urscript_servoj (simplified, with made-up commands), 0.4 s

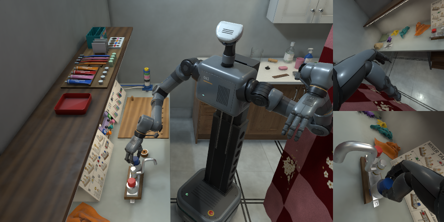R joints 12 42 -36 110 14 -64 47, 561 -192 115, 4 1 -100, 100 4 4, 32, tips 15 23 123, 26 71 124, 6 71 124, -14 43 56. L joints -24 67 89 136 107 -114 23, 262 442 545, 0 0 -100, -100 0 0, 96, tips 17 13 122, 29 -106 123, 6 -107 125, -18 -107 121. Torso joints 776. Base. Camera 1124 594 1158, -58 -56 -60, -69 72 0
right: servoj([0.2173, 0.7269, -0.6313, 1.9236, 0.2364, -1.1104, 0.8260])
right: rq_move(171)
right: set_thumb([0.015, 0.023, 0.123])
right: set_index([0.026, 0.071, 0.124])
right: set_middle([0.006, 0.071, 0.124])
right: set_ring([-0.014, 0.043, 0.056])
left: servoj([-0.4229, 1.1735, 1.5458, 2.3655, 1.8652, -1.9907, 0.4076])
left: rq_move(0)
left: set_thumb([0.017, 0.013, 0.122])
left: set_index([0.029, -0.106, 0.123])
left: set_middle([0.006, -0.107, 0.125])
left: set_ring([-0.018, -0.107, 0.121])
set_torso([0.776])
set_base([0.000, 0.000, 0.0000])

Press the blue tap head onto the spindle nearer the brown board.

right: servoj([0.2182, 0.7221, -0.6378, 1.9051, 0.2408, -1.1043, 0.8235])
right: rq_move(210)
right: set_thumb([0.023, 0.068, 0.102])
right: set_index([0.024, 0.045, 0.115])
right: set_middle([0.006, 0.049, 0.115])
right: set_ring([-0.013, 0.043, 0.056])
left: servoj([-0.4243, 1.1836, 1.5375, 2.3610, 1.8615, -1.9846, 0.4110])
set_base([0.000, 0.000, 0.0001])
